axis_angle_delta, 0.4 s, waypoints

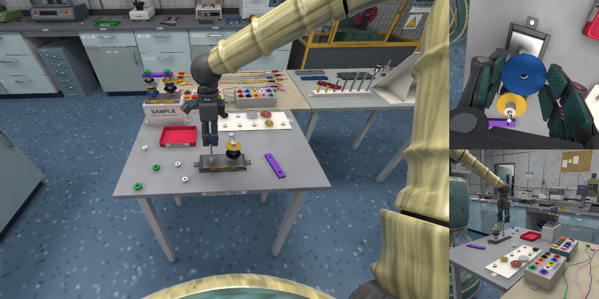R 673 -130 147, 1 0 -100, 97 -23 1, 53. Camera 130 -24 595, 70 -20 -68, -28 -96 0

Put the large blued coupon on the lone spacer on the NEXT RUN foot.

position: 0.0 -0.1 -3.4; rotation: -0.58 -0.82 -0.02 0.1; gripper: 4.4
